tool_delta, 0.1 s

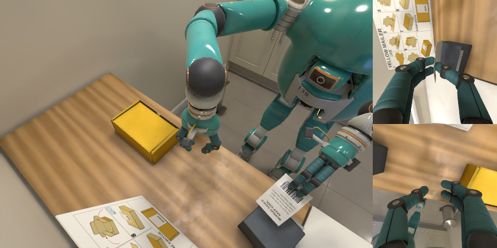R 34 473 277, -2 100 -3, -92 0 39, 24, tips 0 -22 146, 12 20 147, -12 19 147. L 272 474 164, -63 61 -47, 48 79 37, 0, tips 0 7 144, 12 -7 145, -12 -7 146. Base. Camera 655, 1 80 60, 100 -1 0

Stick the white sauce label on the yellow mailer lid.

R500501501500500500501t500499499i500500500m500500500 L500500501500500500500t500496498i500502499m500504498 B503474500
